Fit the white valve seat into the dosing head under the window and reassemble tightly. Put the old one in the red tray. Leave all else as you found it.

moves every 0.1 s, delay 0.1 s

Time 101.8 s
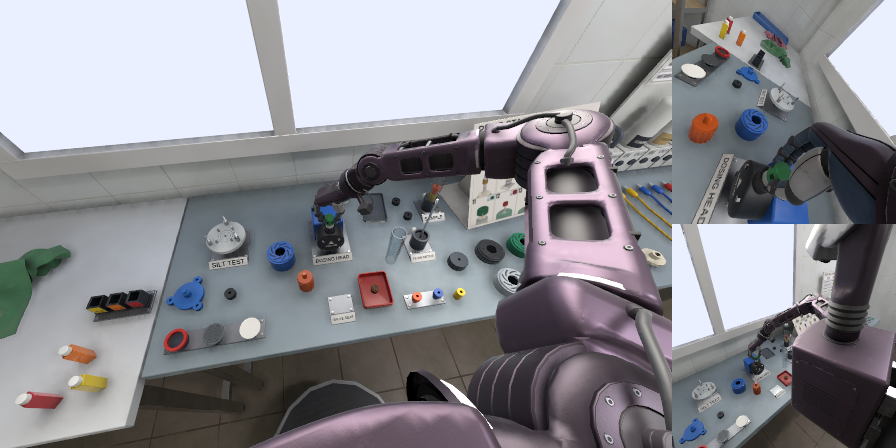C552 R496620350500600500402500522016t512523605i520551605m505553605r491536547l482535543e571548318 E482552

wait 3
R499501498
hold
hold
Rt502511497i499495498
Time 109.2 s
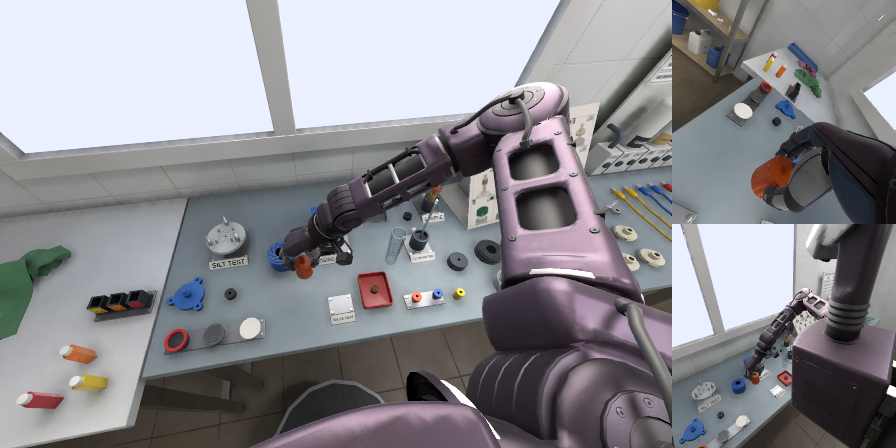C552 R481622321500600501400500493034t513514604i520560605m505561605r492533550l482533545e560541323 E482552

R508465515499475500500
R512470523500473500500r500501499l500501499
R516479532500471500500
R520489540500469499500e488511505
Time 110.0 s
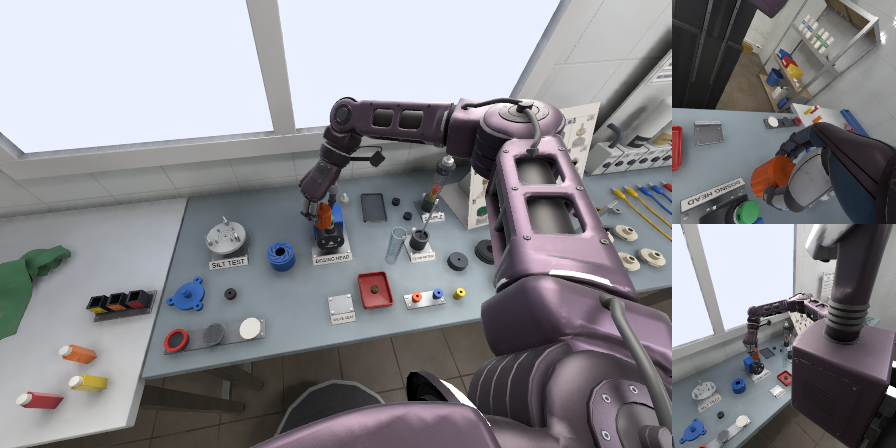C552 R494605346499600499437499422033t513514604i520560605m506561605r492535547l482535543e554548324 E482552

R505506509e481484503
Rr500501500
hold
hold
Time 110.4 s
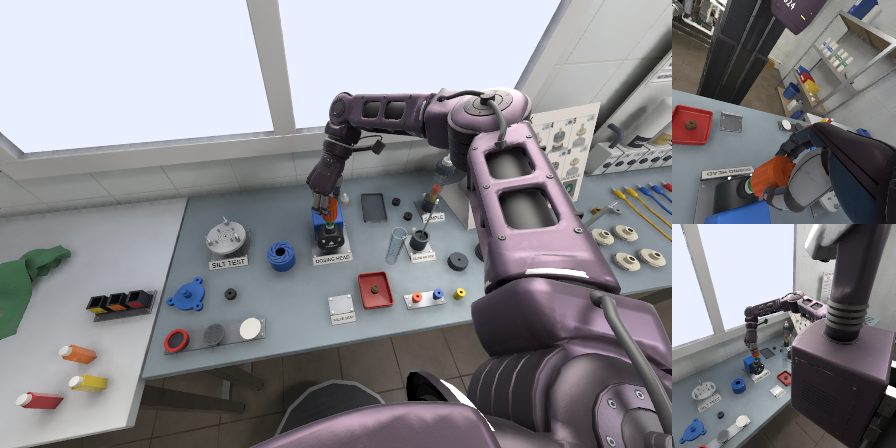C552 R496607350499600500447500415033t513514604i520560605m506561605r492535547l481535542e549544325 E482552

hold
hold
R499501498500500499500
R499503497
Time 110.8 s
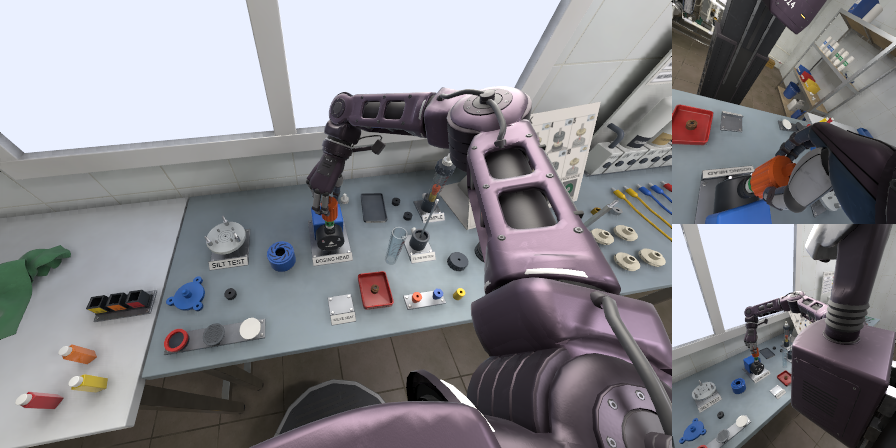C552 R496607350500600500446500416033t513514604i520560605m506561605r492536547l482535542e549544325 E482552

R500505498
R500505499
R500505499
R499505498
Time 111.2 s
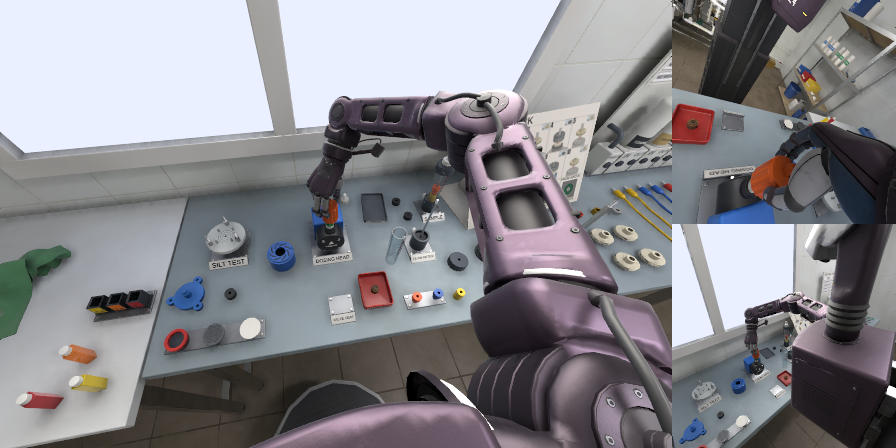C552 R496609350500600500446500416033t513514604i520560605m506561605r492536547l482535542e549545325 E482552

R499506498
R499505499
R499505499
R499505499
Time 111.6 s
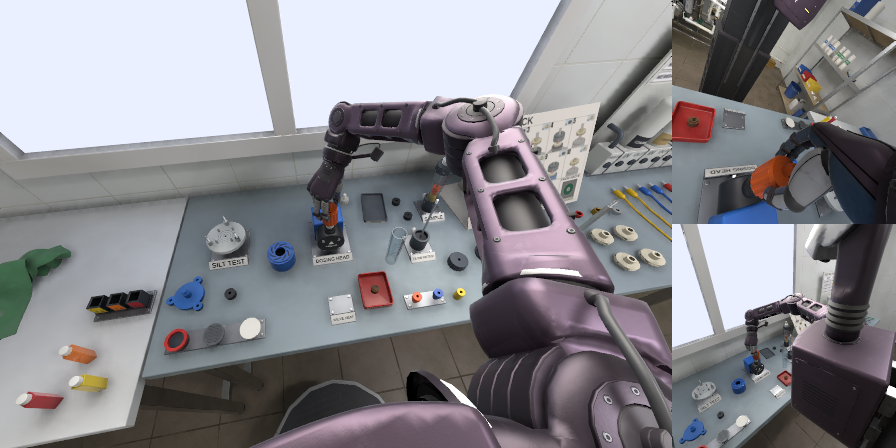C552 R496612350500600500447500416033t513514604i520560605m506561605r492536547l482535542e549547326 E482552

R500505499
R500505499
R499505498
R499505498
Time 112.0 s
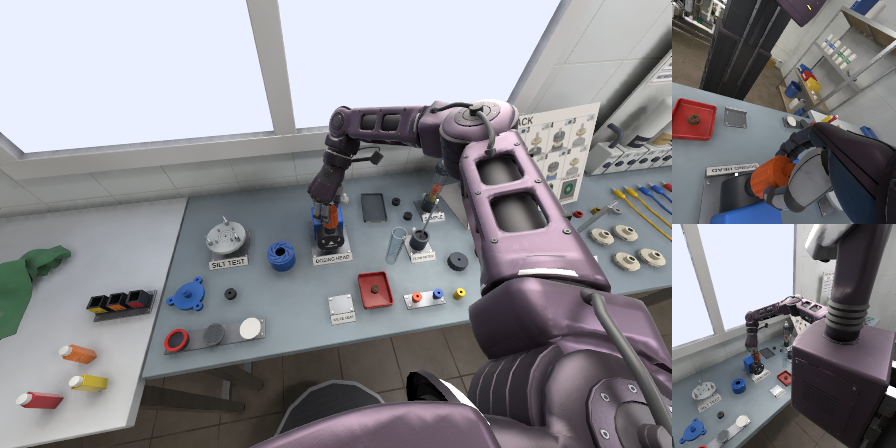C552 R497614350500600500446500416033t513514604i520560605m506561605r492536547l482535542e548548326 E482552

R499505498
R500505499
R500505499
R499505499
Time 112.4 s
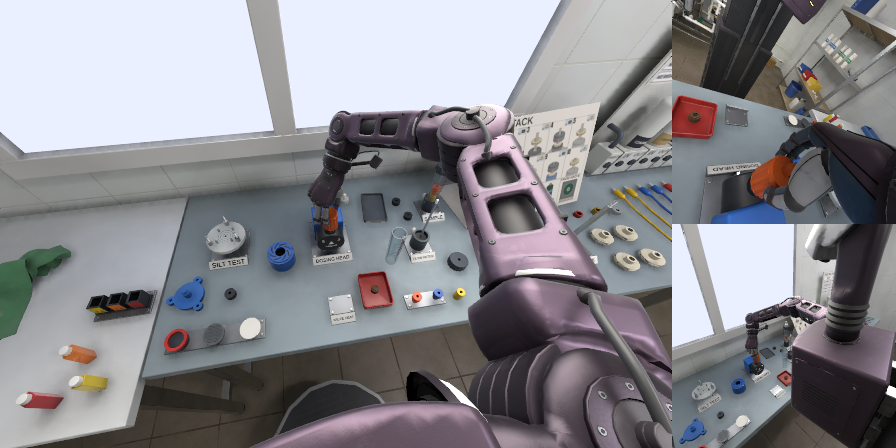C552 R497616350500600500446500416033t513514604i520560605m506561605r492536547l482535542e548550326 E482552

R499505499
R499503499
hold
R500499499
hold
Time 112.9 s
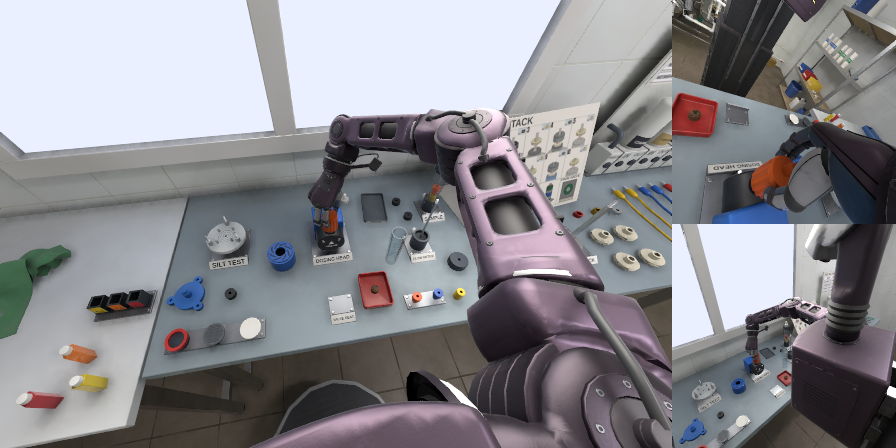C552 R496618350500600500446500416033t512515604i520560605m506561605r492536547l482535542e547551326 E482552

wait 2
Rt502519496i498491498
hold
R500500499500501500500
R500500499500505501500
R500500499500511501500
R499500499500519500500
R499501499500530500500
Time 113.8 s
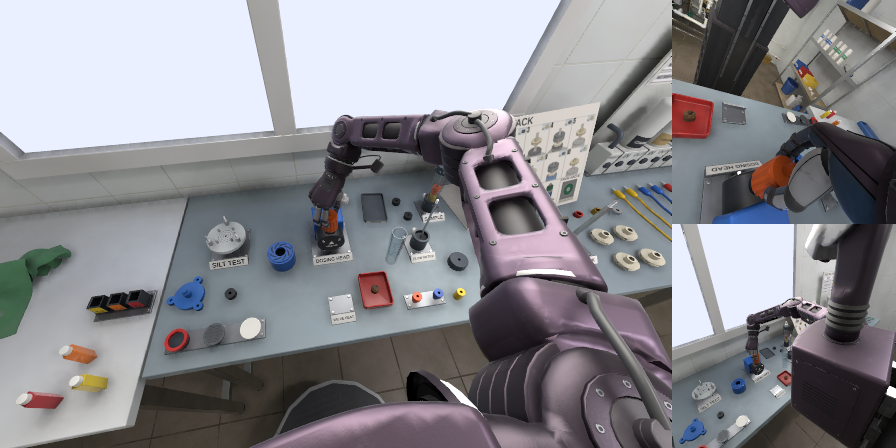C552 R497618350500600500441500420033t512515604i519560605m506561605r492536547l482535542e550551325 E482552

R499501499500542500500
R499500499500550500500
R499500499500553500500
R499500499500548500500
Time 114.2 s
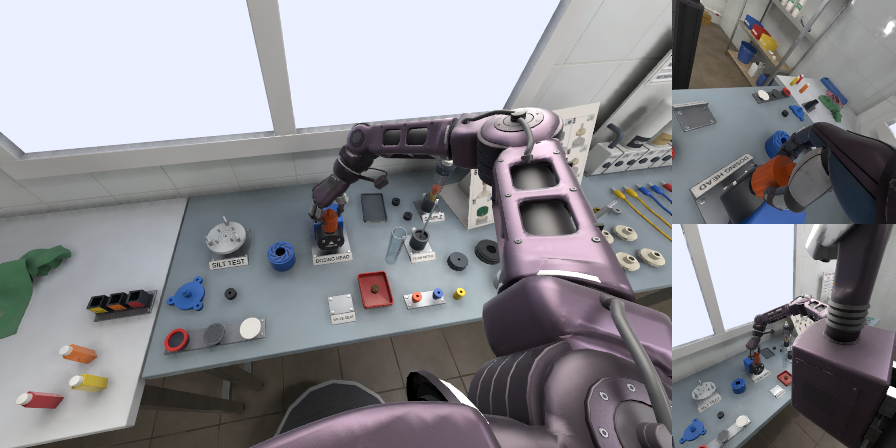C552 R496618350500600500405500470033t512515604i519560605m506561605r492536547l482535542e565547321 E482552

R499500499500534501500
R500500499500521501500e500480498
R500500499500515500500
R499500499500514499500
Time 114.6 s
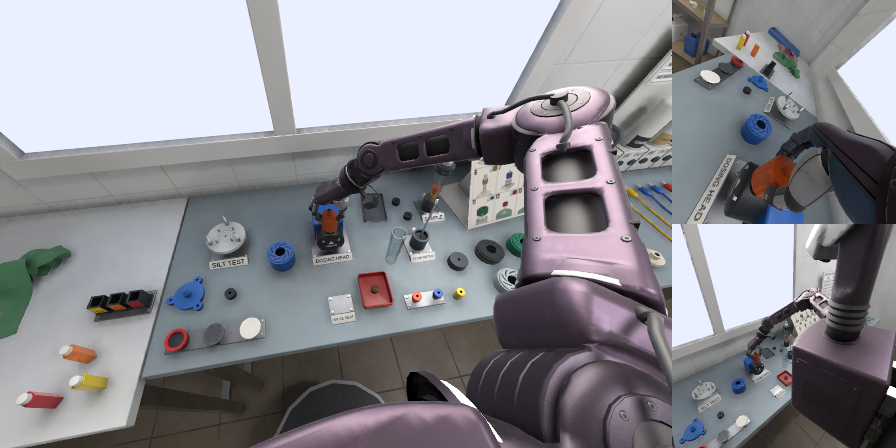C552 R496618350499600500401499511033t512515604i519560605m506561605r492536547l482535542e568541320 E482552

R500501499500513499500
R500500499500513500500e486480501
R500500499500513500500e491486500
R500501498500514499500e498494499
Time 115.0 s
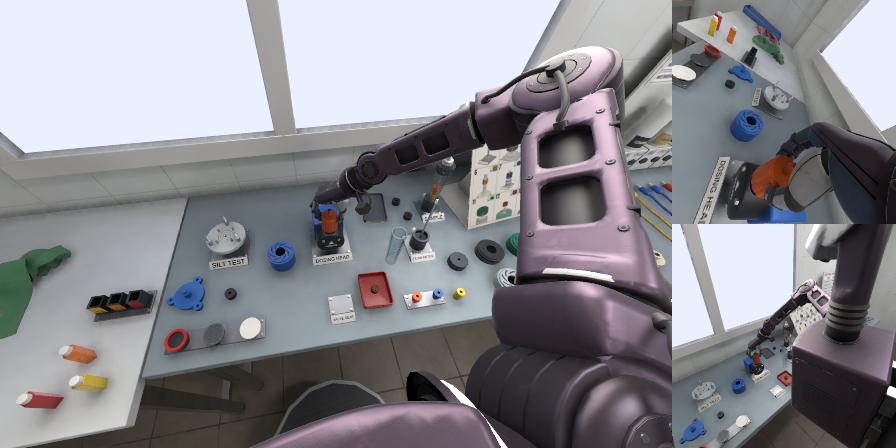C552 R496618350500600500405500530033t512515604i519560605m506561605r492536547l482535542e563532320 E482552

R500501498500515499500
R500501499500517500500t504519496
R500500499500517500500
R500500499500517500500
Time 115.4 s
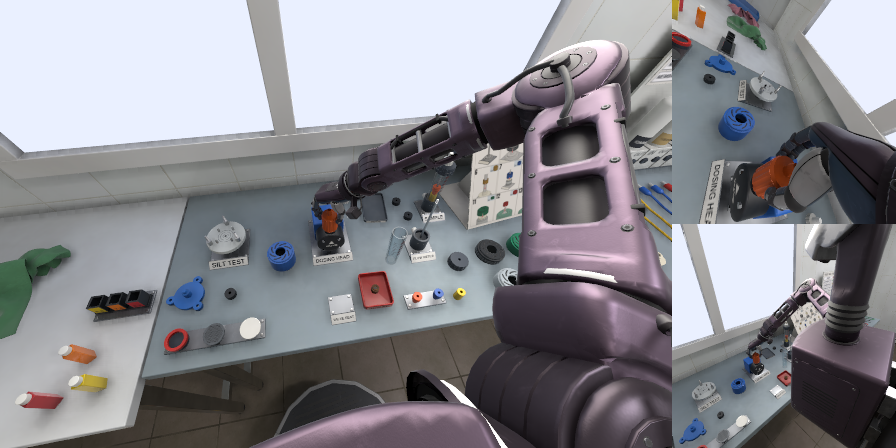C552 R496618350500600500413500548033t511515604i519560605m506561605r492536547l482535542e565533319 E482552

R500500499500517500500
R500500499500518500500e508520499
R500501499500529500500
R500501499500543500500
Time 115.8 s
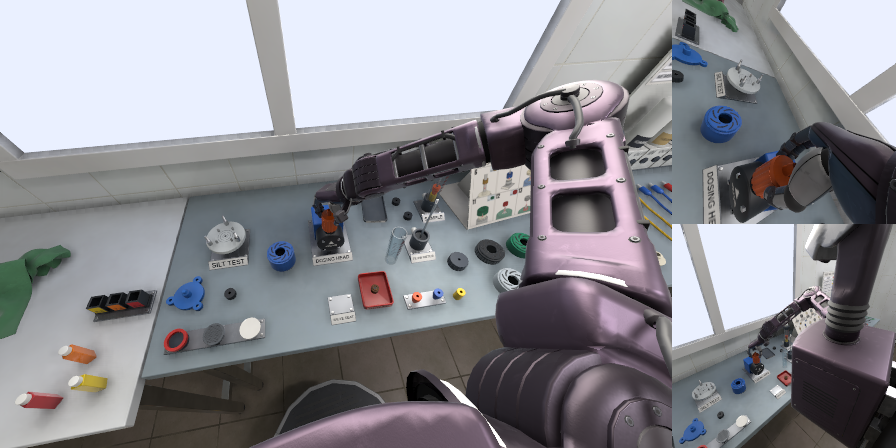C552 R496618350500600500426500568033t512515604i519560605m506561605r492536547l482535542e570541319 E482552

R500500499500552500500e478515510
R500500499500555500500e465506513
R499501499500555499500e455492514
R500501499500554499500e444479513
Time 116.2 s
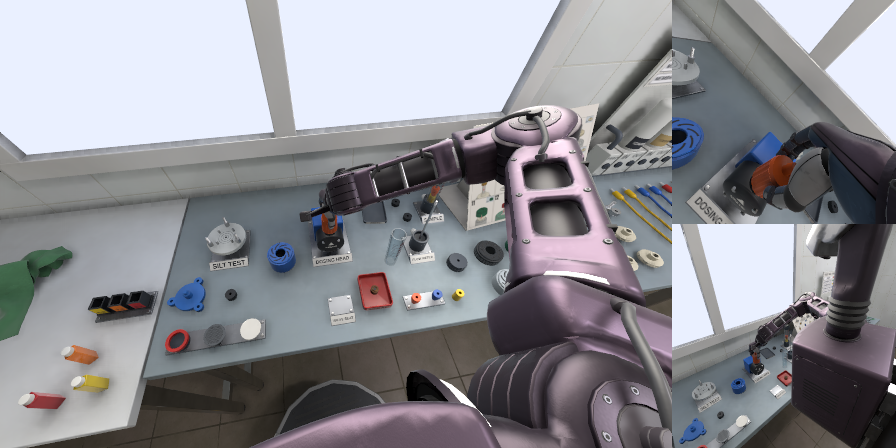C552 R496619351499600500483500599033t513515604i519560605m506561605r492536547l482535542e562548322 E482552

R500500499499555499500e437469508
R500500499499555499500e436468502
R501500498500555499500e441477497
R501500498500556499500e447484494
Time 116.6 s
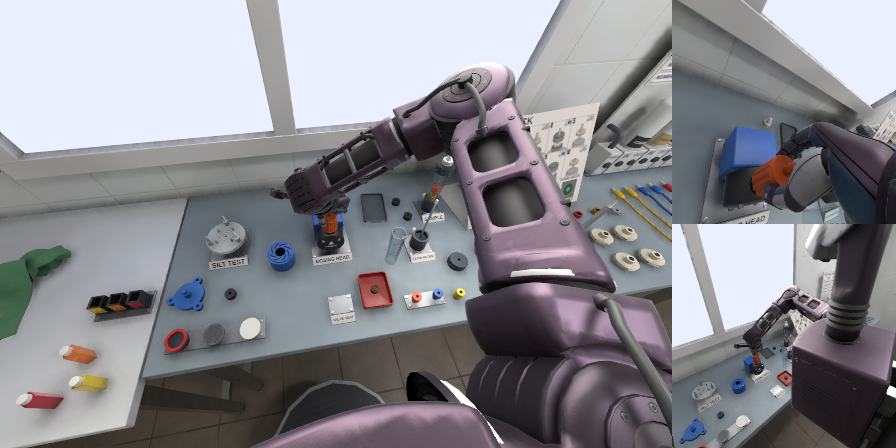C552 R496618351499600500563501577033t513515604i519560605m506561605r492536547l482535542e533534325 E482552

R501500498499555499500e453492493
R500500498499553500500e459496492
R499500498500537500500e472500494
R499500499500516500500
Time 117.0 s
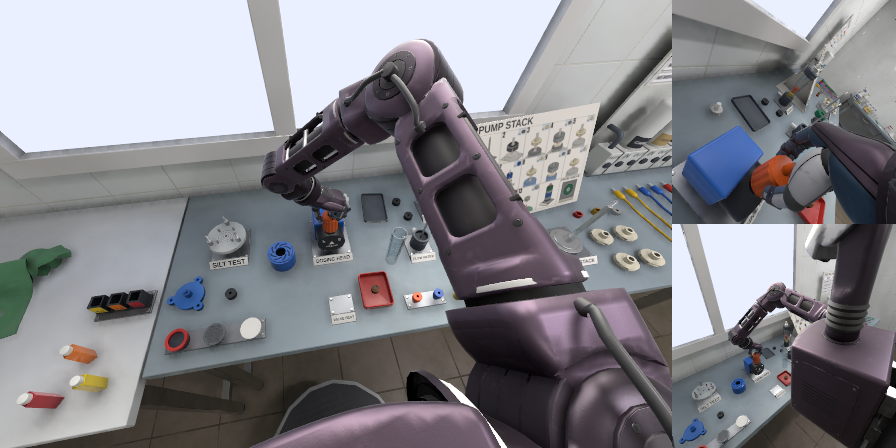C552 R497618351500600500598500521033t514515604i519560605m506561605r492536547l482535542e520532323 E482552

hold
hold
R499499497500498500500t502516497i499492498m500492498
R499499497500496500500t501507499i500496499m500497499
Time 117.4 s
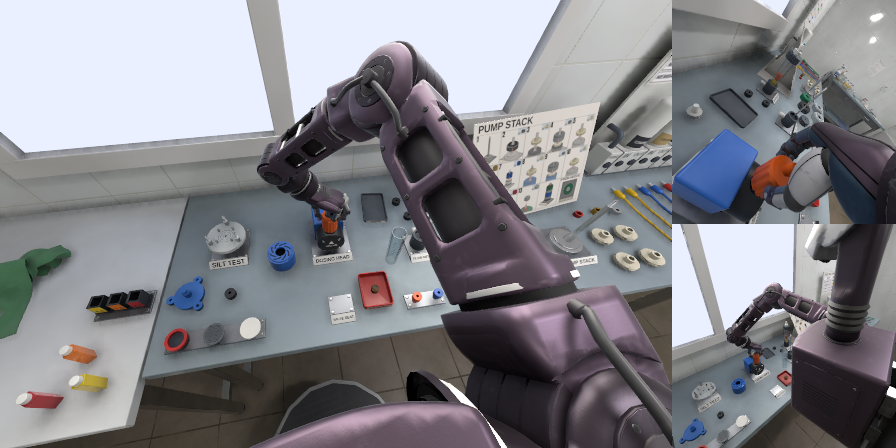C552 R497618351500600500600500506033t513515604i519560605m506561605r492536547l482535542e517532322 E482552

R499499497500489500500t500499500i500501500m500501500
R499499497500479500500t499497500i500502500m500503500
R499500498500465500500t499495500i500504500m500504500
R500500499500453500500t498493500i500508500m500508500r500500501l500499503e523492503
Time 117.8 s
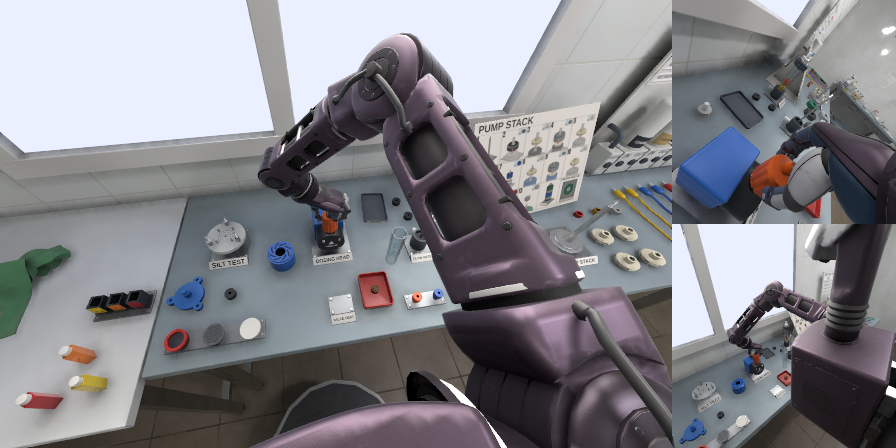C552 R497618350500600500598500522037t514513604i520563606m506563606r492536547l482535542e518530322 E482552

R500499499500446500500t499496500i500508500m500506500r500498505e533493504
R500499499500445500500t499499500i500504500r500499504l501498505e539496504
R499500499500445500500l500499502e550506505
R498500499500445501500r500500502l501498503e565521505
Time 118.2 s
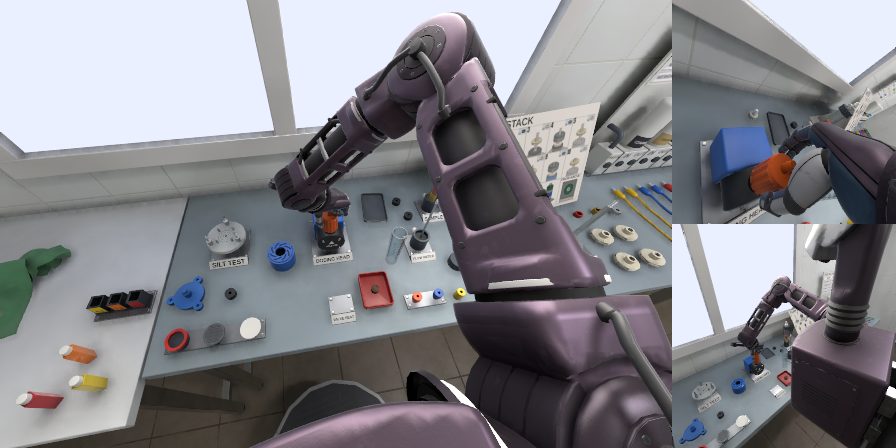C552 R497618350500600499551501586050t513508604i520571606m506570606r492535551l482533547e535528324 E482552

R499499499501445501500l501499502e572530500
R500499500501445501500r500500502e572533493
R500499500501446501500r500500502l500500501e564534487
R500500500501446500500e551525485
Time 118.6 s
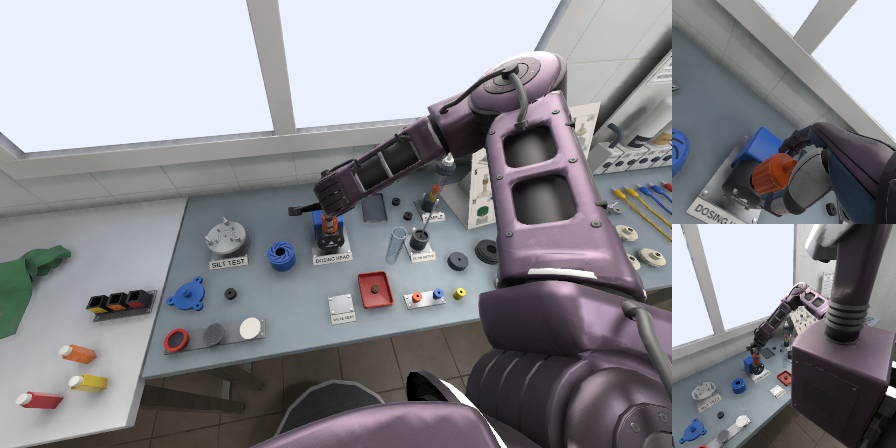C552 R496618350500600499485501599049t513508605i520570606m506570606r492534553l483532549e556537323 E482552

R500500500500449500500l500500501e532511488
R499500499499452500500r500500501
R498500500500460501500l500501501
R499499502501470501500e487476502
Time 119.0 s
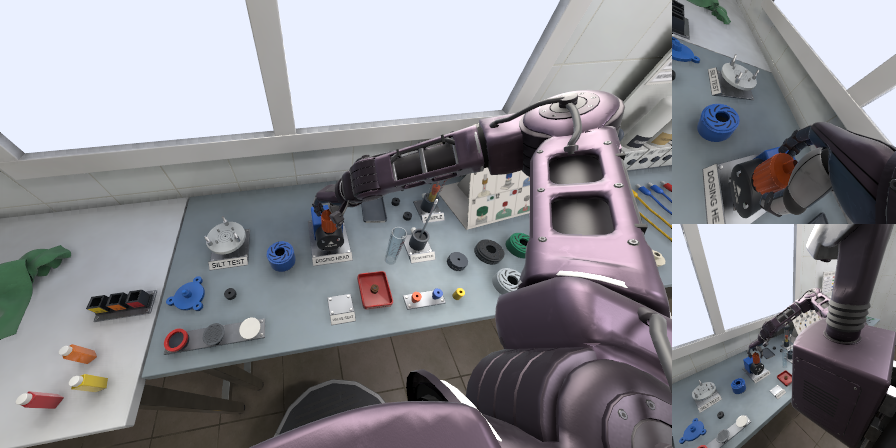C552 R496619350501600499423502564049t513508605i520570606m506570606r492534555l482532550e569541319 E482552

R499498502501476501500e495493501
R499499501501479500500
R500500498500478500500e514533498
R501500498500473500500
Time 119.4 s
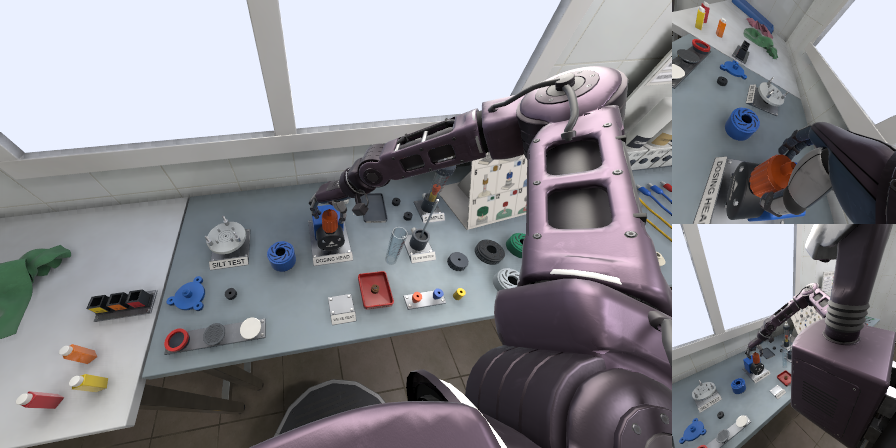C552 R496618351500600500405500531049t513508605i520570606m506570606r492534555l482533550e568538319 E482552

R500500498500464500500
R499499499500456500500
R498499498500449500500
R498500498500446500500e462513513
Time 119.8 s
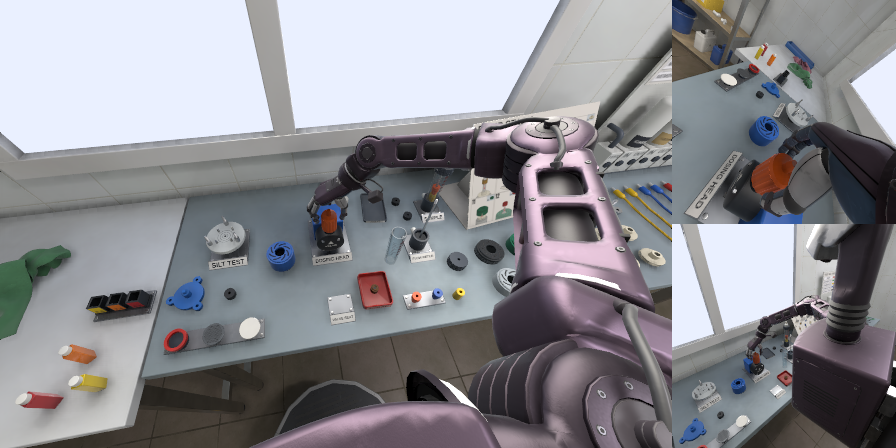C552 R496618351501600500401501485049t513508605i520570606m506570606r492534555l482533550e568552320 E482552

R499500498500444500500
R499499499500450500500e451497512
R499499498500469500500
R500498499501487500500
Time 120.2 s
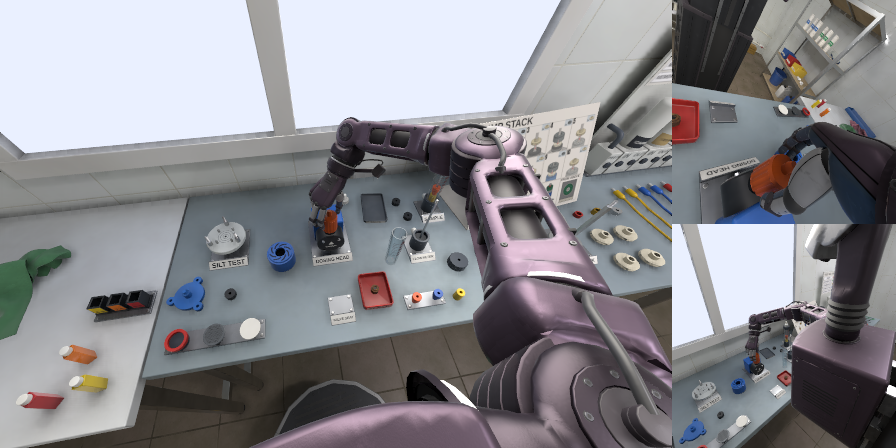C552 R496619350499600499438499422049t513508605i520570606m506570606r492534555l482533550e551556325 E482552

hold
hold
Rt500501500i500499500m500499500
R498501499501501498500t500505500i500496500m500495500
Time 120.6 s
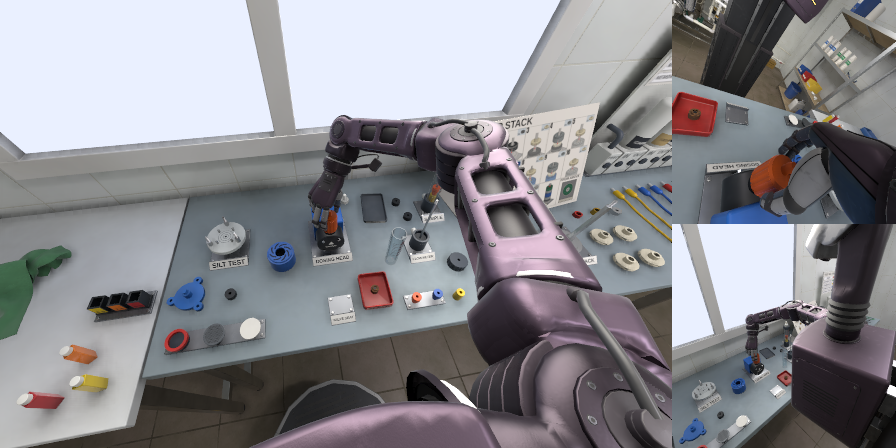C552 R496618350499600500447499415049t513508605i520570606m506570606r492534555l482533550e548555325 E482552

Ri500496500
Rt500505500i500495500m500495500
R500499499500501500500t500504500i500495500m500494500
Rt500504500i500494500m500494500
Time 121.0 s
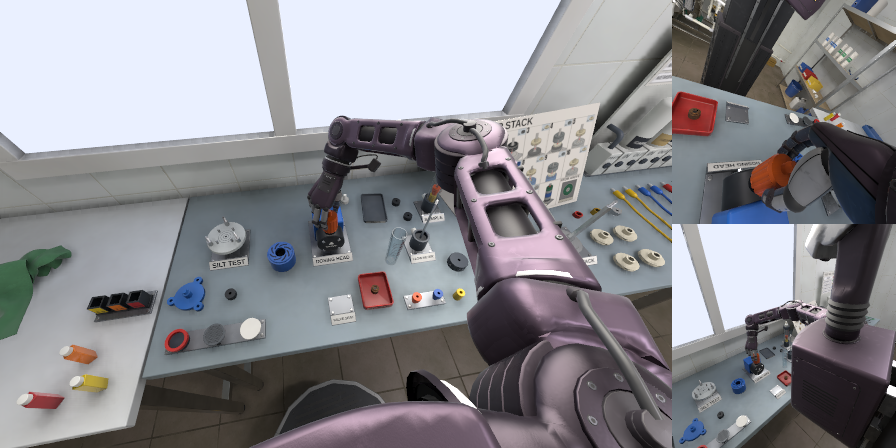C552 R496619350501600500446501416040t513513605i520566606m506565606r492534555l482533550e548555325 E482552

R499500499500503500500t500499500i500494500m500497500
R499500499500511500500t500503500i500498500m500497499
R500500499500521500500t501511498i499496499m499495498r500500499l500500498
R500500499501536500500t502519496i499493498m499492497r500500497e534493493
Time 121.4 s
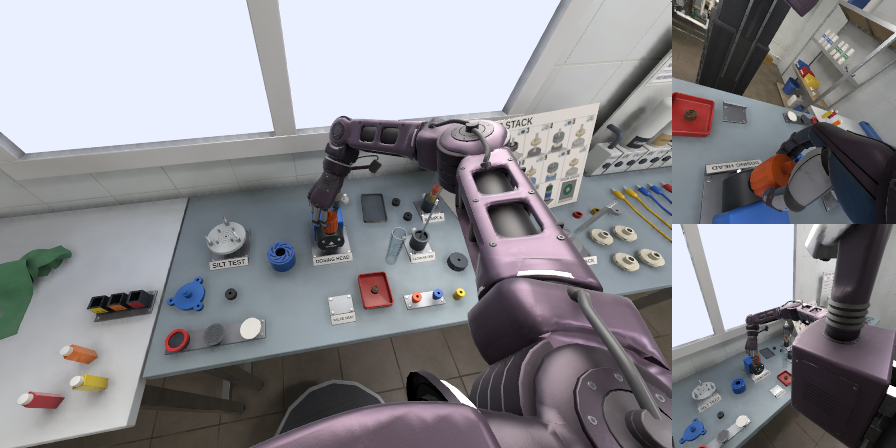C552 R496619350501600500441501419036t512513605i520562606m506562606r492534555l482533550e550555325 E482552

R500500499501548500500t503519496i499492498m499491497l501500498
R500499499501554500500t502519496i499490498m500490497r500500498l501500498e540482488
R500499499500553500500r500500498
R500499499500545501500r500500498l500500498e518474492
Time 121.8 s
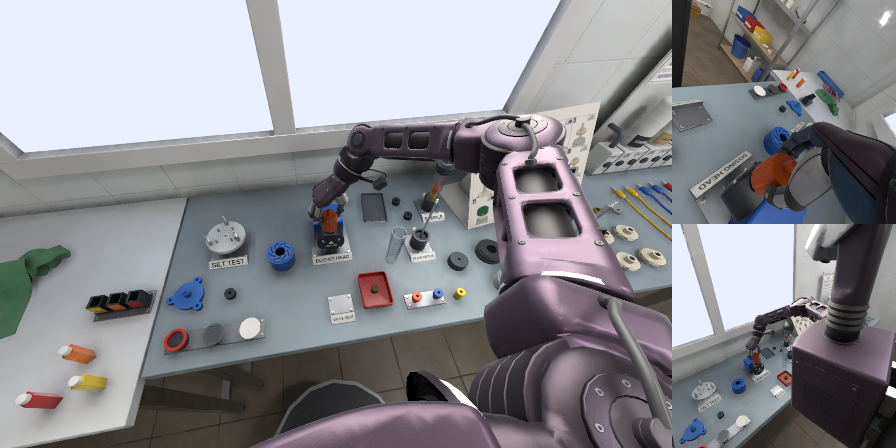C552 R496619351502600501403502476033t512516604i520562605m505562605r492534552l483533547e566548321 E482552

R499499499501535501500t503518496r499500498l500500498
R499499499501529500500
R499499499501527500500r500500498l500500498
R500499498500522500500e481470501
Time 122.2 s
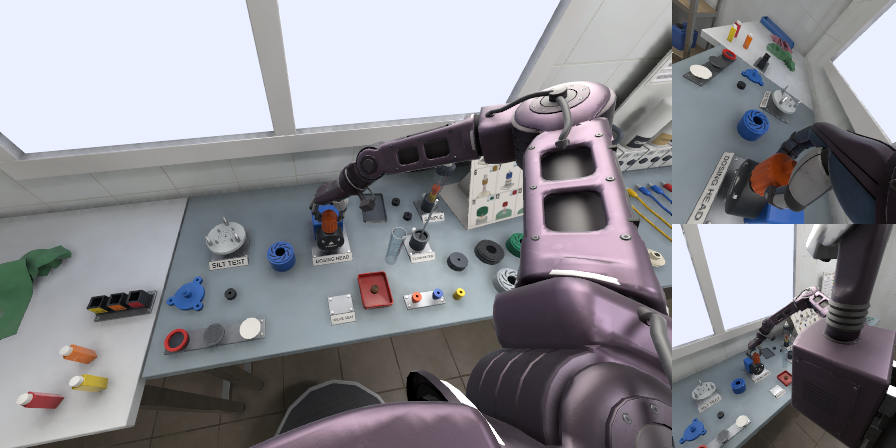C552 R496619351501600501402501521033t512516604i520562605m506561605r491534550l482533546e566539320 E482552

R500499498499517500500e495489499
R500500498499515500500t503519496r500501498l500501499
R500499498500515500500
R500499499501515500500
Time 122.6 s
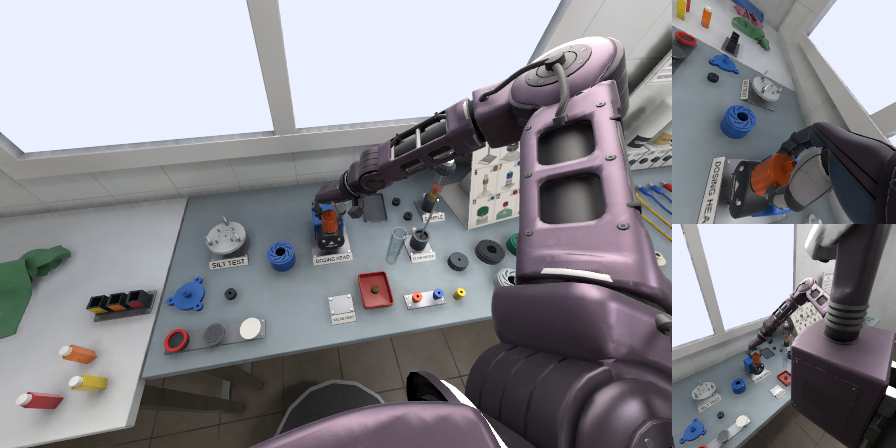C552 R496619350501600500411501545033t511516604i520562605m505562605r492534548l482533544e563532319 E482552

R499499499501515500500
R499499499500515500500
R499500498500521500500t504519496r499501500l500501499
R500500499500536500500
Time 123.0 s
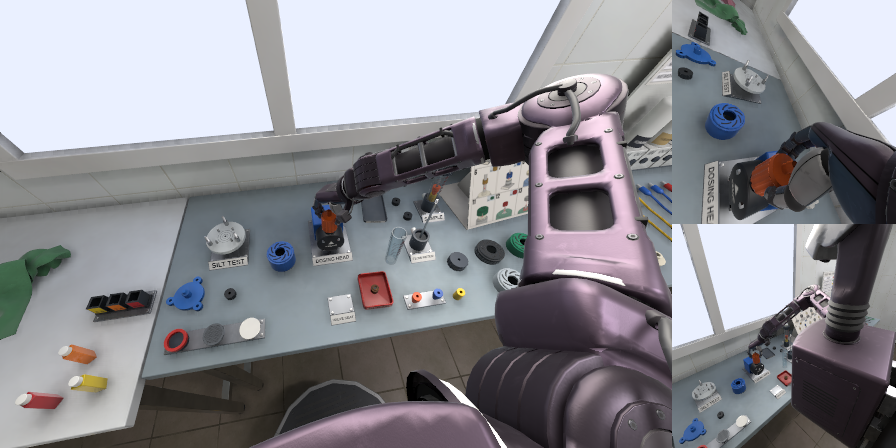C552 R496619350501600500422501562033t512516604i520562605m505561605r492535547l482534543e568539319 E482552

R500499499501549500500
R500499499501555500500e474513511
R499499498501556500500e461502514
R499500498501556500500e449489514
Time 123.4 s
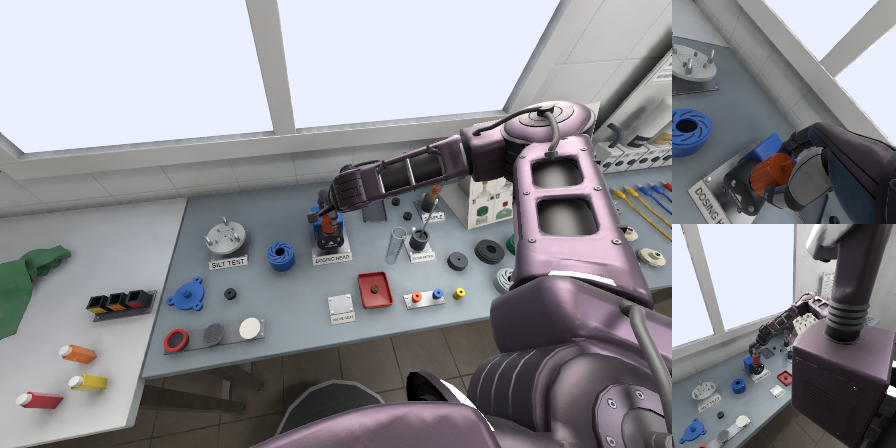C552 R496619351501600500470500596033t513516605i520562605m506561605r491536547l481535543e564546321 E482552

R499500498501556500500e441478511
R499499498500556499500e434468505
R499499499500556499500e435470499
R500499499501556499500e441479495
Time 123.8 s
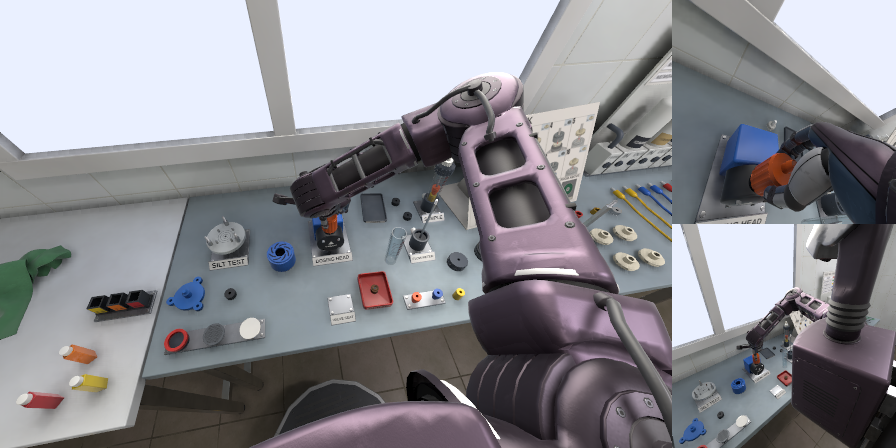C552 R496619350500600500554500584033t512516604i520562605m505561605r491536547l481535543e536536325 E482552

R500499499501557499500e448486492
R500499499500556499500e454493491
R499499499500548500500e464498492
R499499499500528500500
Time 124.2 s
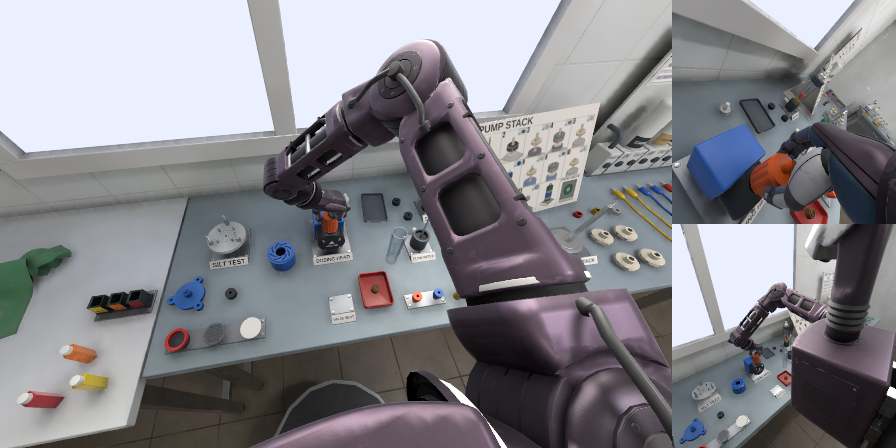C552 R497619351501600501597499522033t512515605i520561605m505561605r491536547l481535543e518532323 E482552

R499499499500510500500
hold
hold
Rt502512498i499494499m500494499
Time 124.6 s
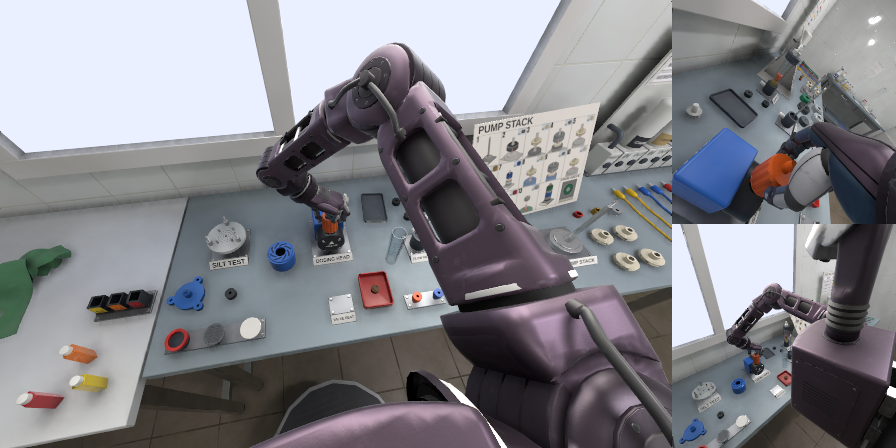C552 R497619350501600501600499507033t512515605i520561605m505561605r491536547l481535543e517533322 E482552

R499499499499497500500t500502500i500499500m500499500
R499499499499489500500t500498500i500502500m500502500
R499499499500478500500t500496500i500504500m500504500e500488497
R500499499500464500500t500493500i500508500m500508500r500499501l500500501e509486499
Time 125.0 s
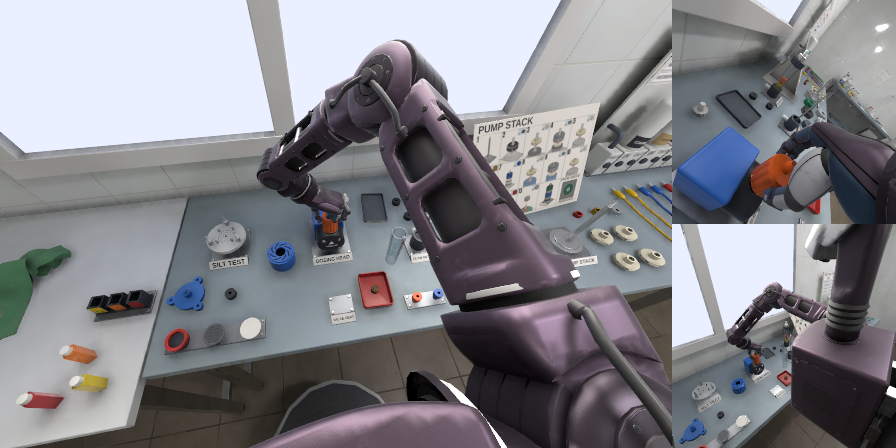C552 R497619350501600500599499517037t512513605i520563606m505563606r491536547l481535543e517532322 E482552

R500500498499452499500r500499504e525491503
R500499498499447500500t501497500i500504500r500499503l500499503e534494505
R500500499500446500500t501500500r500499506l501498505e540497505
R499499499500445500500e552506506
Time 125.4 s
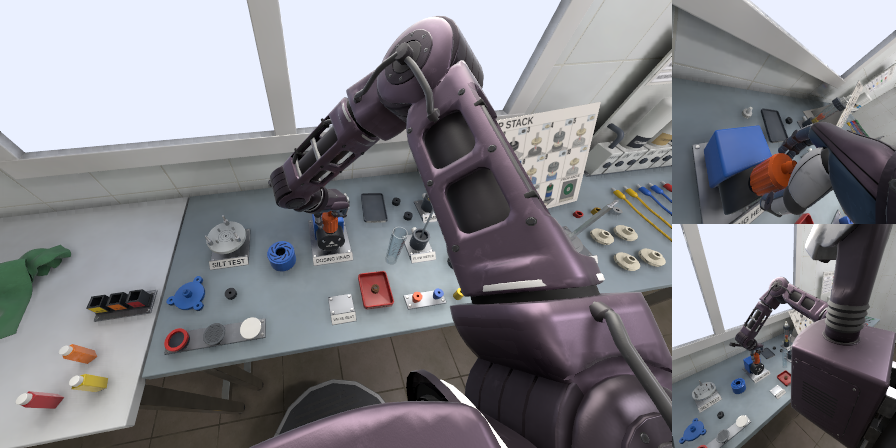C552 R497619350501600500567499574050t512508605i520570606m505570606r491535551l481534545e525528323 E482552

R498500499499445500500l500500502e564518505
R499499499499445501500r500500502l500500501e571527500
R500499500500446501500l500500501e569531494
R500499500500446500500e565532488
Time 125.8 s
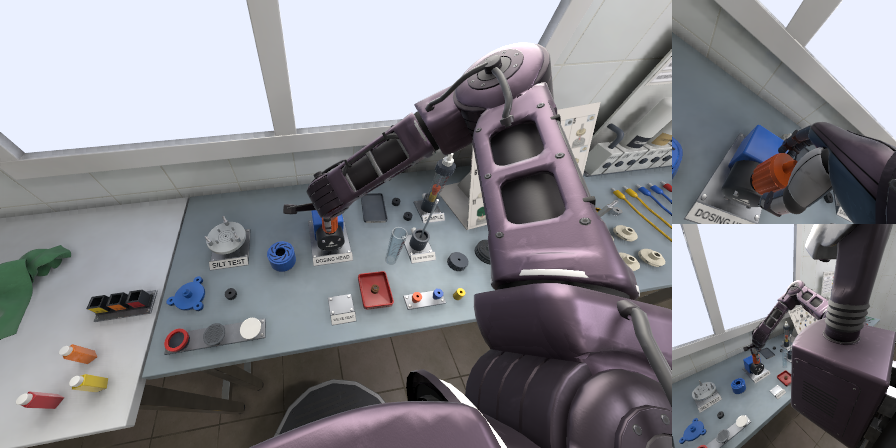C552 R496619350501600499495501600049t513508605i520570606m505570606r491534555l482533548e548533324 E482552

R500500500500445500500l501500501e554529485
R500501500500447500500
R500500499500451501500
R499499500500460501500l500500501e491474500
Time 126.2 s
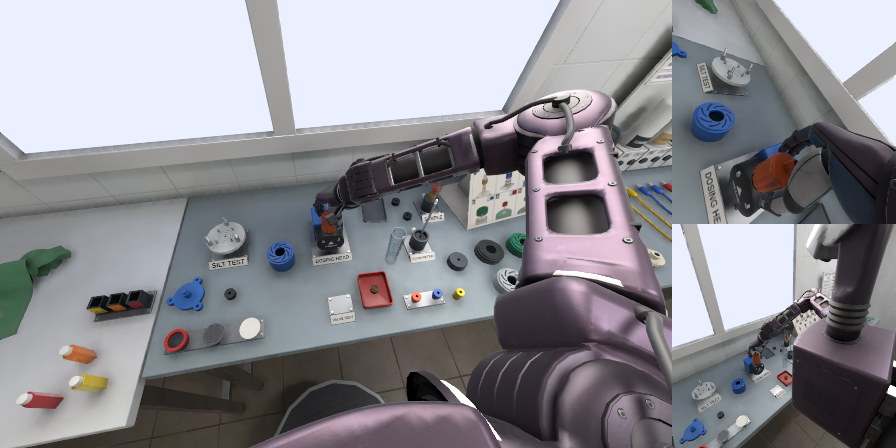C552 R496619350502600500422502563049t513508605i520570606m505570606r491534556l482533549e568540319 E482552

R499498501500471501500e486477502
R499499502500478500500e494492501
R499499501501480500500
R500500499500480500500
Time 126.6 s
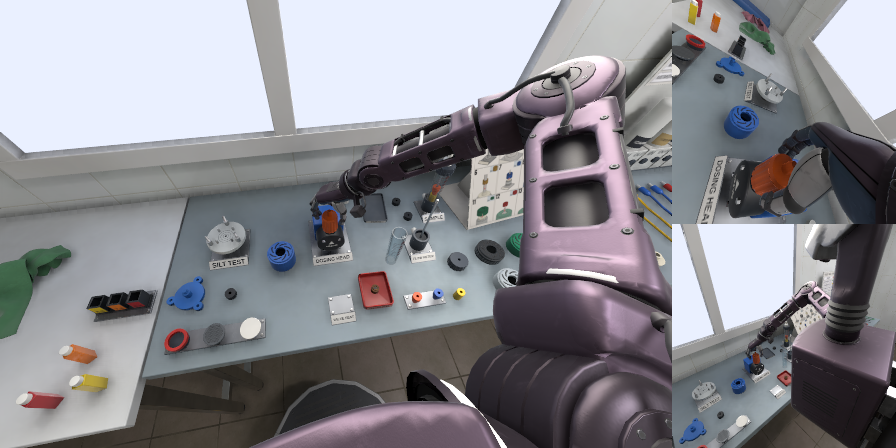C552 R496619351501600500406501535049t513508605i520570606m505570606r491534556l482533550e566535320 E482552

R500500498500477500500
R499500498500467500500e503530501
R499499498500457500500
R498499498499449500500
